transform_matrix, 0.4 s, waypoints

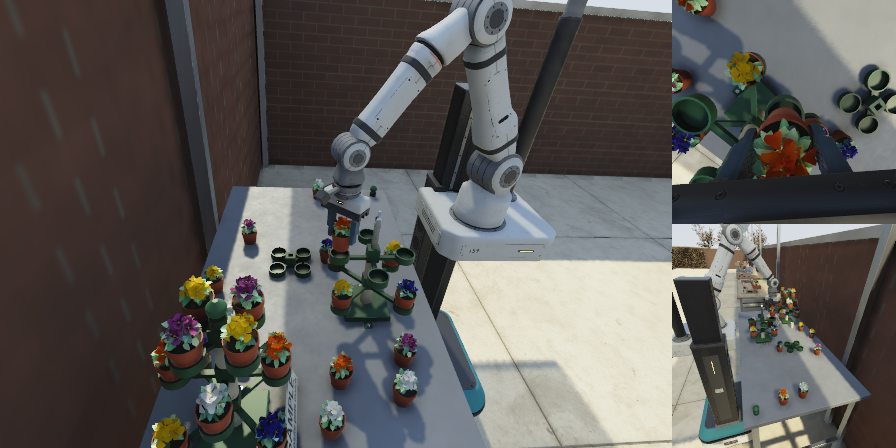R 200 -427 995, 0 0 -100, -63 -77 0, 53. Base. Camera 914 -534 1506, -83 10 -55, 8 99 7
matrix: 0.775 -0.632 -0.002 0.200 -0.632 -0.775 -0.003 -0.427 0.000 0.004 -1.000 0.995; gripper: 0.053
base: 0.000 0.000 0.000

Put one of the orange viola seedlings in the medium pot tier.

matrix: 0.775 -0.632 -0.001 0.201 -0.632 -0.775 0.000 -0.428 -0.001 0.001 -1.000 0.988; gripper: 0.051
